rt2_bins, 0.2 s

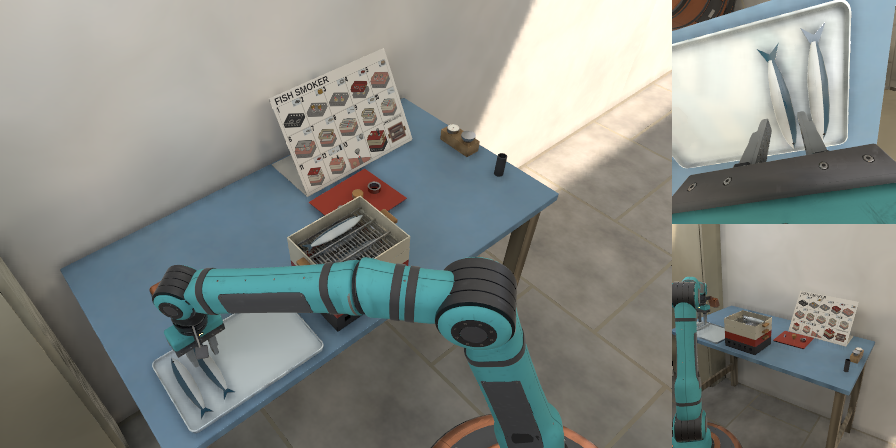R 497 605 858, 0 0 -100, -27 96 0, 38. Base. Camera -237 556 1933, 65 -24 -72, -38 -92 -3

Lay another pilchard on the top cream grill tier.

0 129 128 128 128 128 128 167 128 128 128
